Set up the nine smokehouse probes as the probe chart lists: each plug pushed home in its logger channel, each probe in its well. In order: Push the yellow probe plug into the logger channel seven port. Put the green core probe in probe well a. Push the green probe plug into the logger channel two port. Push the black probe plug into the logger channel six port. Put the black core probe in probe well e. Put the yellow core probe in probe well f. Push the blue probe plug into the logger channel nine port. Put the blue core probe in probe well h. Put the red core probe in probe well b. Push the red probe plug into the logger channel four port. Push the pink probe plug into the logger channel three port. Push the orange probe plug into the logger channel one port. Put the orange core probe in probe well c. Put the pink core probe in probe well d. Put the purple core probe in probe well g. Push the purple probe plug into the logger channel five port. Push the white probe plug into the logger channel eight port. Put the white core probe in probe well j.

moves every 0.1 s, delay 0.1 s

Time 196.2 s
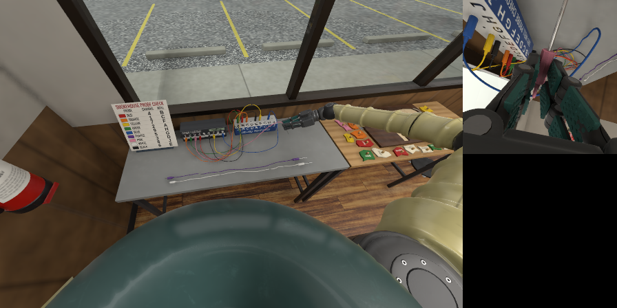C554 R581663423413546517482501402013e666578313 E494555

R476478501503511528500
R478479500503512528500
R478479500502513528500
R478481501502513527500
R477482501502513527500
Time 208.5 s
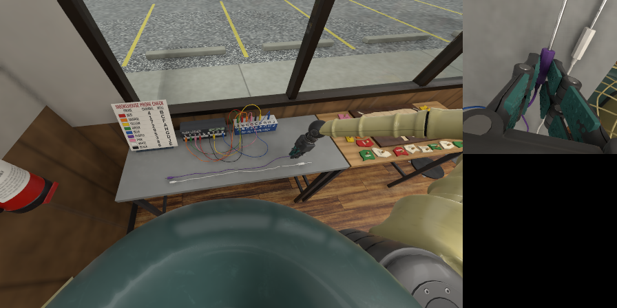C554 R596689387476597505515509402012e669560309 E494555

R485478512506496528500
R484479515506497528500
R482480515506499528500
R482481517506503527500
R483483518505507527500
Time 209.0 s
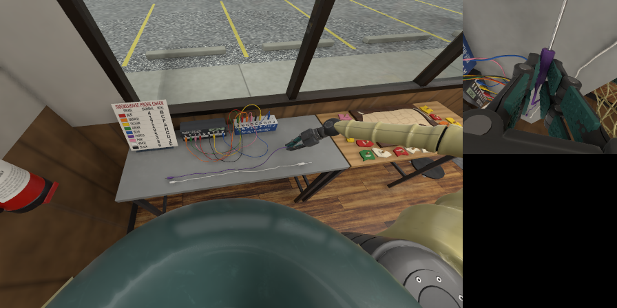C554 R587678394433573513509525404012e674571298 E494555

R482485519505509527500
R481486519504510526500
R482486520503511525500
R482486520503513525500e498528499
R482486520503515525500
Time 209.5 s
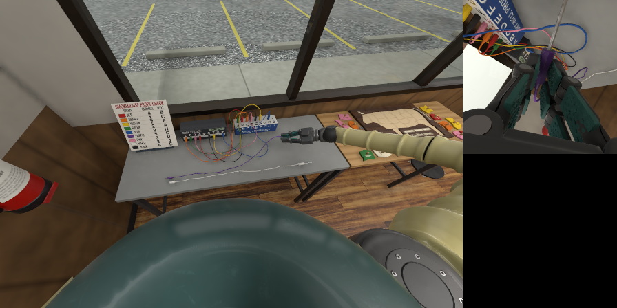C554 R578671405412537530480529406012e674582298 E494555

R481486521502516526500
R481486522501518525500
R482487521500519523500
R483487520500519523500
R484487520499519522500
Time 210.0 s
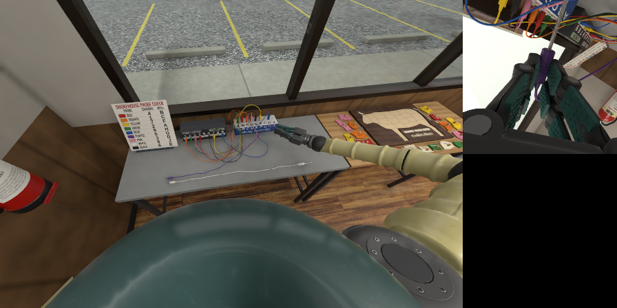C554 R569664416418498558442513419012e671597300 E494555

R484489521498520520500
R484491522496522518500
R485492523495522516500
R487494523495523514500
R489496522494523507500e485531507
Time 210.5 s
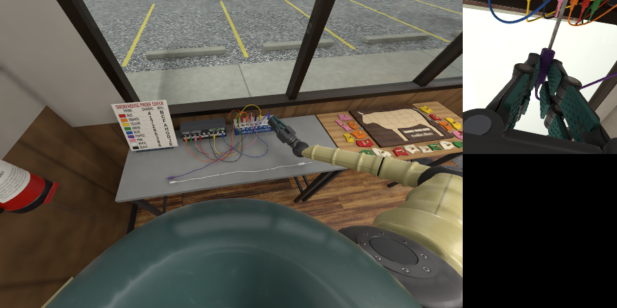C554 R561659428449482584416487447012e664613304 E494555

R490499522492522500500e485526508
R491500522492521494500
R493503524492520487500
R493506527493517485500
R493507529495510489500
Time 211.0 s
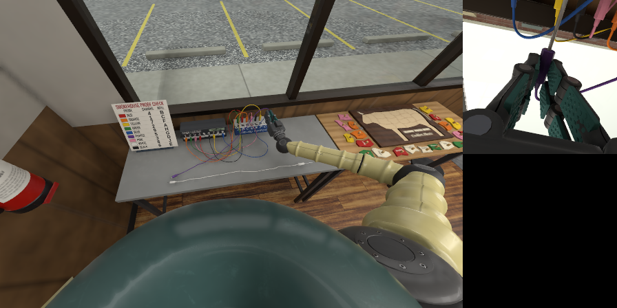C554 R558660441482497598402496481012e656621313 E494555

R495507523498505495500
R498503512
Re497504501
hold
hold
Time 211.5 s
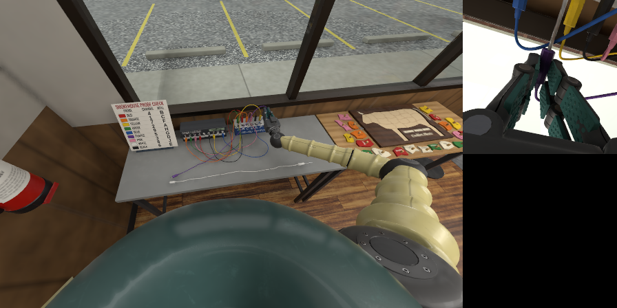C554 R557662448486500599401500486012e652623317 E494555

hold
hold
R501482499
R502464499
R502456499e511480498
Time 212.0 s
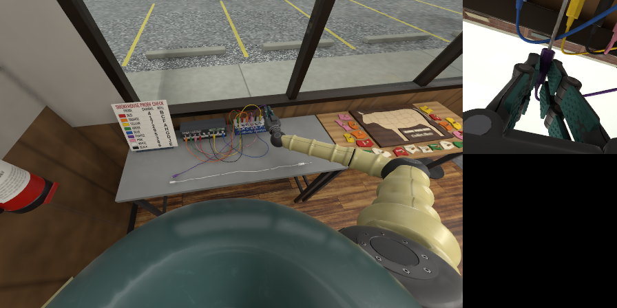C554 R557655447486500599401500486012e654619317 E494555

R501461502e508485499
R503479518e499492507
R503502532e489503514
R501525525e486514510
R501539508e489520502
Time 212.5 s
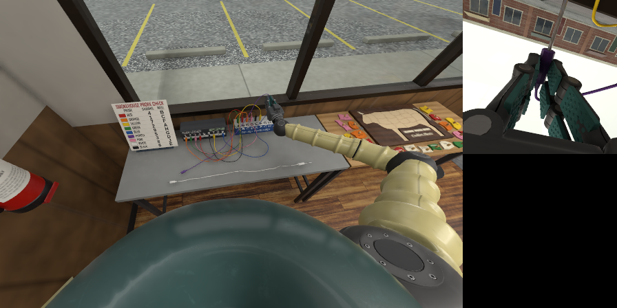C554 R559649457486500599401500486012e652617320 E494555

R501540496e492519498
R501534494e494516497
R499522497e496510498
R498513499
R500506500499501499500
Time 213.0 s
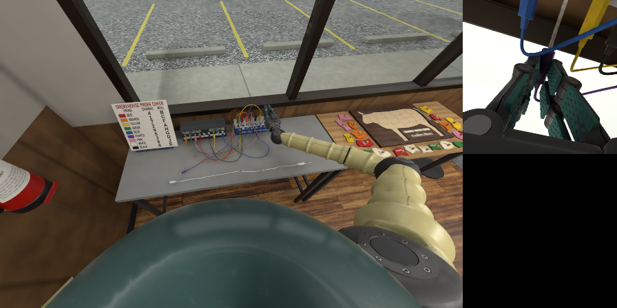C554 R559665455486500599401499486012e649624320 E494555

R500505499
R500505500500500500500
R500506500
R500505500
hold
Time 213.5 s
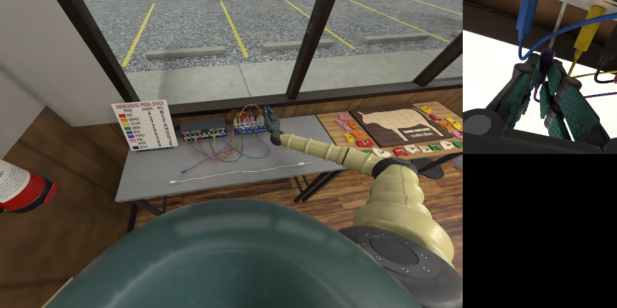C554 R559667455486500599401500486013e648625320 E494555

hold
hold
R499510499
R499521499
R500527500e492514499
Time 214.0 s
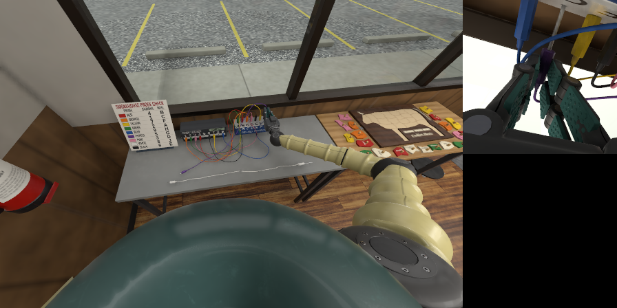C554 R559671456486500599401500486013e647627320 E494555

R500525500e493514498
R500524500
R500521500
hold
hold
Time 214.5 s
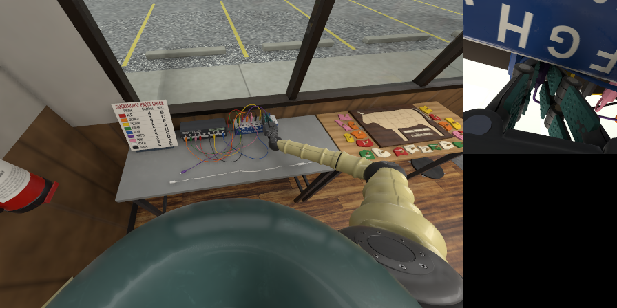C554 R559679456486499599401500486013e645631320 E494555

R500505500
hold
R500503500
R500501500499500500510
R500500500499500500507
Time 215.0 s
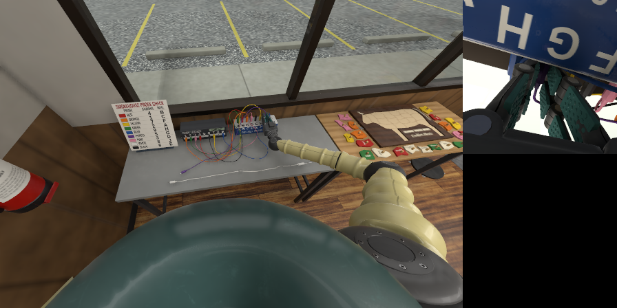C554 R559679456486499599401500486013e645631320 E494555

hold
hold
hold
hold
R506489477
R513477455e532481473
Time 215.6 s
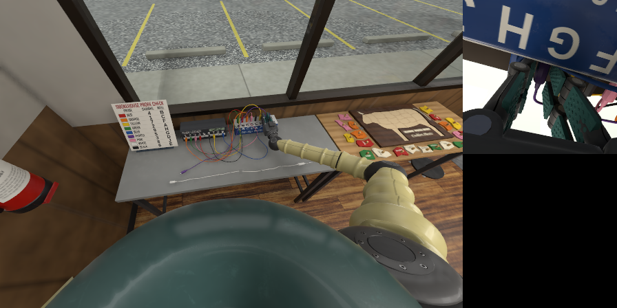C554 R559679455486500599401500486020e648629318 E494555

R517466444e538474466
R514461445501499501500e536470466
R509464451501496505500e532471467
R504471456502492510500e527476468
R498476462505487516500e521484471
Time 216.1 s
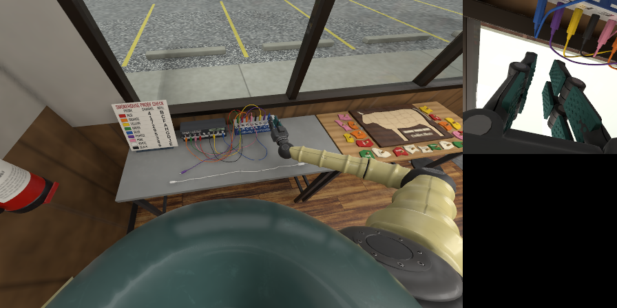C554 R566662427483499598402495483020e665615300 E494555

R492479468508483518500
R483480474513481512500
R477480479518480504500
R472482483521480497500
R470483486522481492500
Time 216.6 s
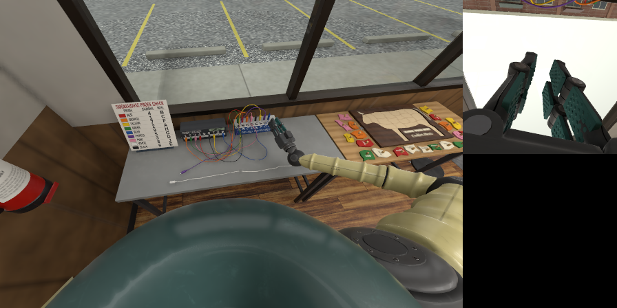C554 R559651412455474586414485451020e668613295 E494555

R467486488522483488500
R466490488522484486500
R466493487522485485500
R466495487522485485500e491501518
R466498487521485485500
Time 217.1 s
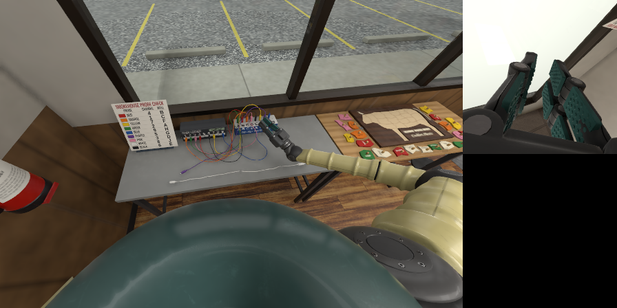C554 R542645406426461555434528430020e664614304 E494555

R466501488521485484500
R466503488522486484500
R466505488522486485500
R466507487522485485500
R466508487522486484500
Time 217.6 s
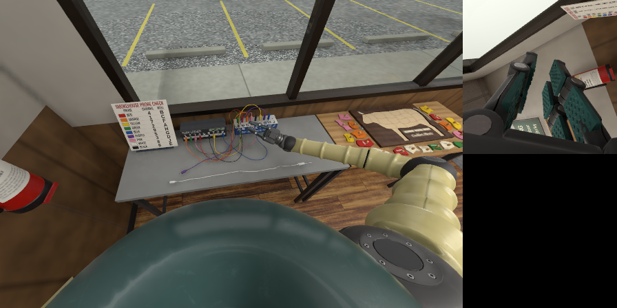C554 R524646399407470519465569436020e657611317 E494555

R466510487522486484500
R467511488522486485500
R467511488522485486500e479488530
R467512488522484487500e476489531
R467513488523484487500
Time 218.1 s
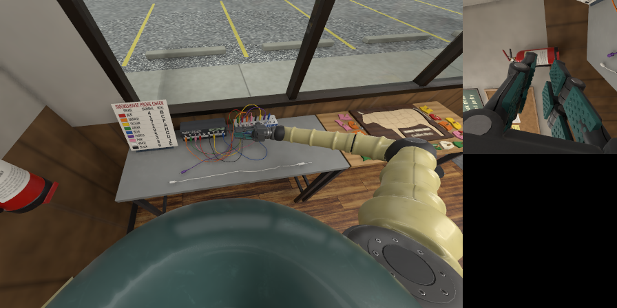C554 R506652393401495486500594466020e647606333 E494555

R468514488523484488500
R468514488522484488500
R468515488522484488500
R468514489522484488500
R469515488522483489500e464478531
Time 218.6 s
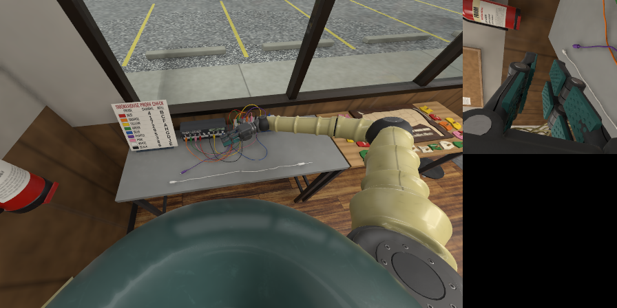C554 R489660387412527462524596510020e631596350 E494555

R469516488522482490500e461479530
R469516489521481491500e458480529
R468514489521481492500e455478528
R468512488521481493500
R468507488521480493500
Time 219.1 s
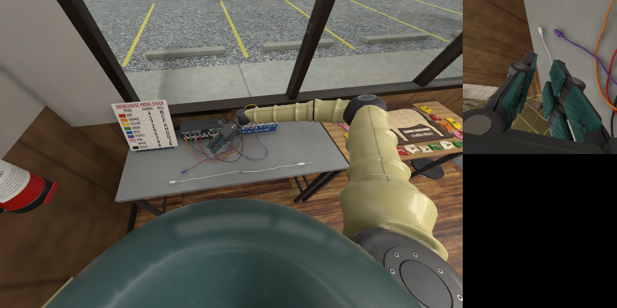C554 R473669381434557451527579555020e609585365 E494555

R469504489521480492500
R469504489521481492500
R469504489521481492500e446467516
R469504489520480493500e442470513
R469504490519478493540
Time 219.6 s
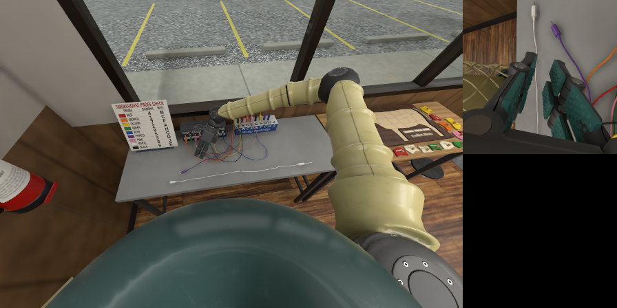C554 R456672375461582458509548587020e580568376 E494555

R469505490518478493540
R469506490518478493540
R471510489518478493529e436477499
R473513490518478493500e438482496
R478520492518477493500
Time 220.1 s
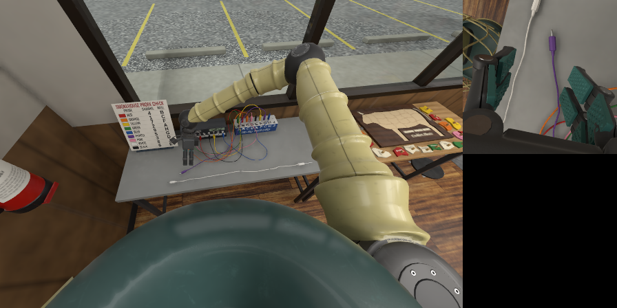C554 R440676371486596477474519595072e547555377 E494555

R483526495517478493500
R491530497514483495500
R497530499510488497500e469504494
R501519500505493498500e486508498
R501506500502498499500e494503499
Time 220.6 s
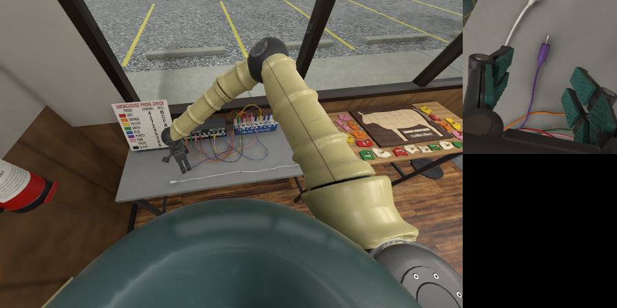C554 R434690369500600499445501584072e526554374 E494555

hold
hold
R499509499500502500460
R499519499500504500460
R499522499500504500460
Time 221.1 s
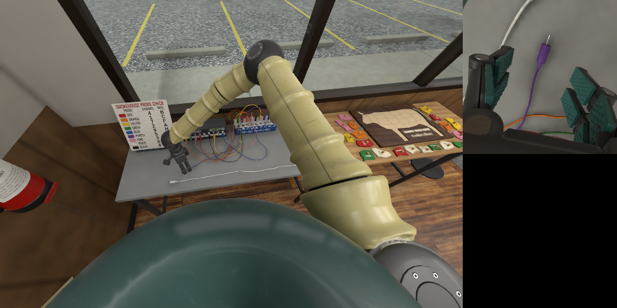C554 R434693369500600500447500585058e523556374 E494555

R499518500500502500480e498515501
R500514499e499513501
R501510500
R500507500
R499505500
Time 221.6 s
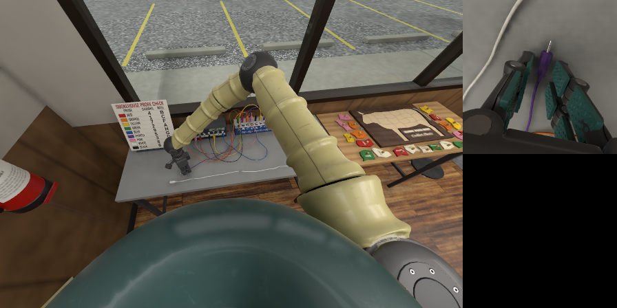C554 R434701369501600500449500586027e522562374 E494555

hold
R500502499500499501474
hold
R499502501500500500500
R499502501
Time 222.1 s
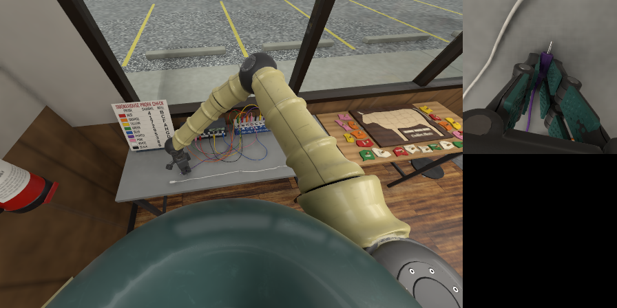C554 R434702369500600500448500586012e522562374 E494555

hold
hold
R503485502500505500500
R506468505500511500500e513476501
R509464508500519500500e516473501
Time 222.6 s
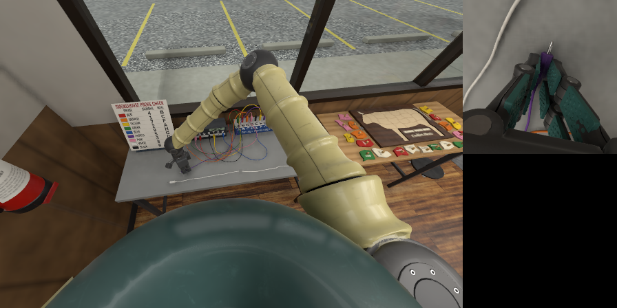C554 R435695369500600500456500590012e525556374 E494555

R511472510500524500500e514477500
R512478514500526500500e514481500
R513483517499527500500
R515486519499527500500
R517489521500527500500e513488500
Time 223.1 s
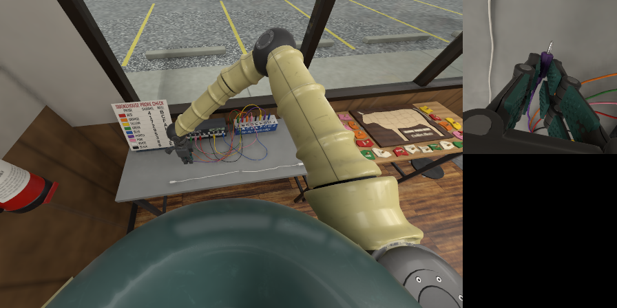C554 R442684377500600500502500600012e532546374 E494555

R517491522500527499500e515492501
R517494522500527499500
R517495523500527500500
R516496523500527500500
R517497523500527500500e513497501
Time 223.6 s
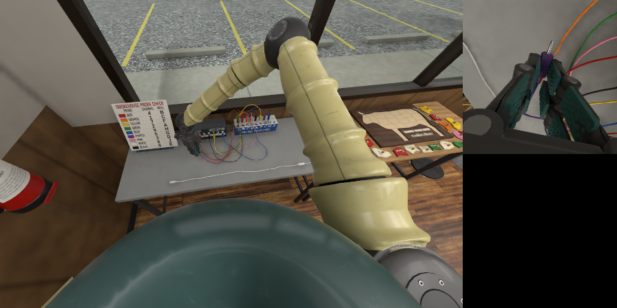C554 R451681389500600500551500586012e539541374 E494555

R517498523500526500500
R516500524500527500500
R514501525500527500500
R513504524500527500500e504503501
R511507524500527500500e502507502
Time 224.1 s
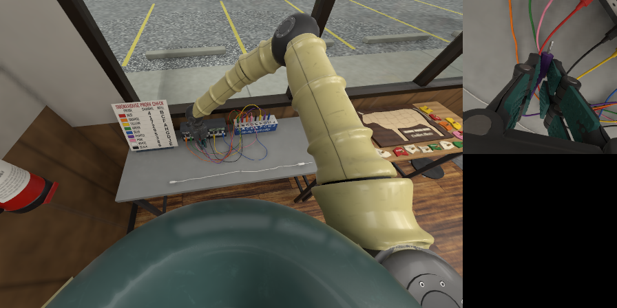C554 R460681402500600500586500550012e544541374 E494555

R508513524500527500500e497510502
R504517522500525500500e492512502
R500522519501517499500e491520503
R498522517501509499500e492522503
R498515510e494513501
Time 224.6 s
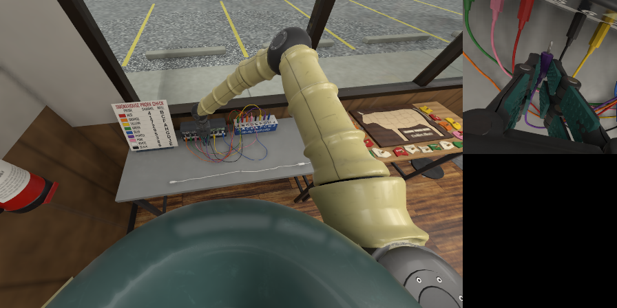C554 R462690414501600499599499515012e541550376 E494555

hold
hold
R500498499
R500500500500500500500
hold
